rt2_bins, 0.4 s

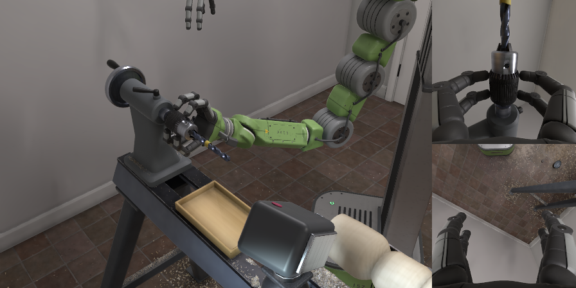R 645 77 1152, 0 0 -100, 0 100 0, 126, tips 18 -74 147, 18 74 147, -18 74 147, -18 -74 147. L 515 666 1131, 42 74 52, -30 -43 85, 45, tips 19 31 131, 18 -30 131, -18 -31 131, -18 30 131. Camera 169 1419 1649, 26 -77 -58, -96 -29 -4

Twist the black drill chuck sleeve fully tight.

0 128 128 128 128 128 128 0 128 128 128 128 128 128 128 128 128 128 128 128 127 128 128 128 128 128 143 127 131 131 128 126 132 128 126 132 128 131 133
